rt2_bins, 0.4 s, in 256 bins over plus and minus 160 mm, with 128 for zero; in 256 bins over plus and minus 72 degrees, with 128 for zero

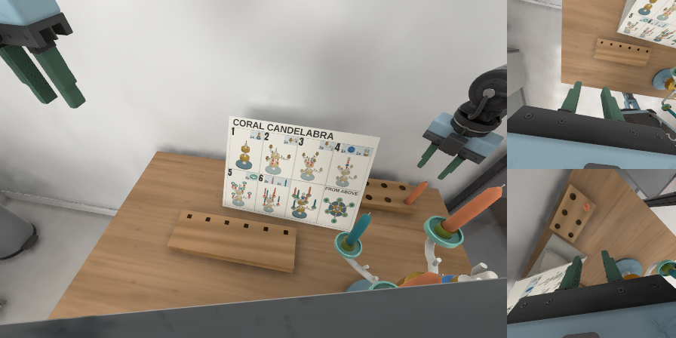R 452 -463 259, -1 -1 -100, -83 -56 2, 37. L 430 235 501, 0 0 -100, -31 -95 0, 37. Base. Camera 129 -6 669, 65 -5 -75, -8 -100 0

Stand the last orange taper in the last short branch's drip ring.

0 156 79 87 128 128 128 169 128 128 128 128 128 128 169 128 128 128
